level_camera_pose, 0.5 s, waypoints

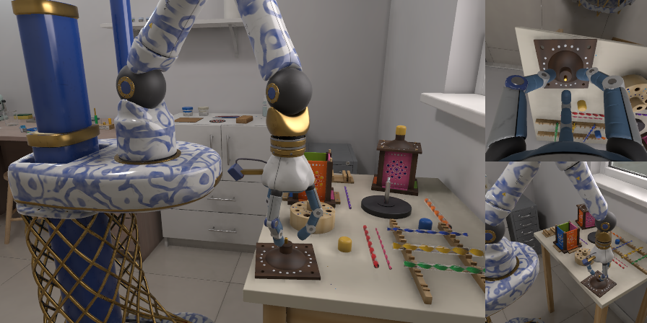R 75 303 566, 1 100 0, 56 0 83, 38, tips 0 -27 147, 24 13 147, -24 14 147. Base. Camera 363, 0 28 96, 100 2 0
R519576392501600500556500583038t500500500i500500500m500500500 B500500500

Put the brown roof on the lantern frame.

R519582391501600500556500583021t500509500i491495500m508495500
